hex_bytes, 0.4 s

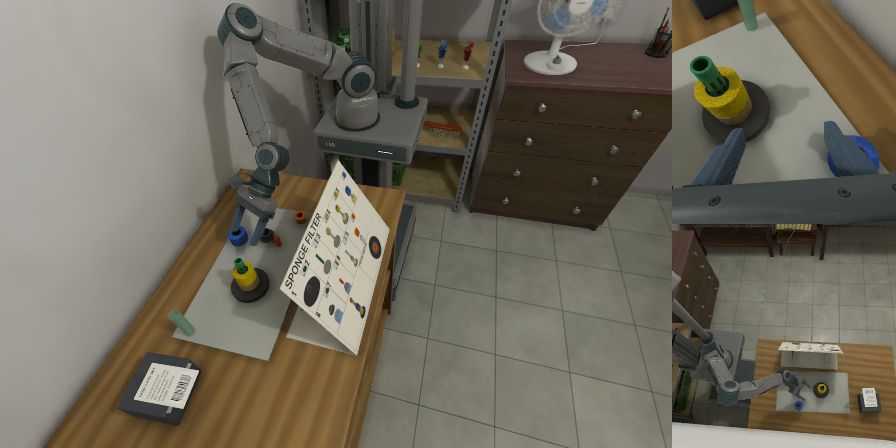R -315 718 614, -45 73 -52, -76 -1 65, 74. Base. Camera 824, -7 75 66, 100 9 0

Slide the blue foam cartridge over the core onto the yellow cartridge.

66EB2F8926C681793852B800800800
